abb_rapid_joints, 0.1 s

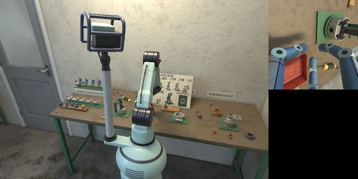R joints 1 26 124 58 45 -114, 371 146 77, -6 60 -79, 48 71 51, 30, tips 0 -23 146, 19 11 146, -20 11 147. Torso joints 296. Base. Camera -926 -234 996, 83 26 -49, 28 -96 -3
MoveAbsJ [0.8,26.1,124.3,58.4,45.3,-113.5], vmax, fine, tool0;
g_MoveTo 29.7;
Set_thumb [0.0,-23.3,146.5];
Set_index [19.5,10.9,146.5];
Set_middle [-19.9,11.3,146.6];
Set_torso [296.2];
Set_base [0.0,0.0,0.0];

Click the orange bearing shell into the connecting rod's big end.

MoveAbsJ [4.1,30.6,115.5,47.5,54.8,-97.8], vmax, fine, tool0;
g_MoveTo 30.6;
Set_thumb [0.0,-23.0,146.5];
Set_index [20.5,11.6,146.6];
Set_middle [-20.1,11.5,146.5];
Set_base [0.1,0.0,0.0];
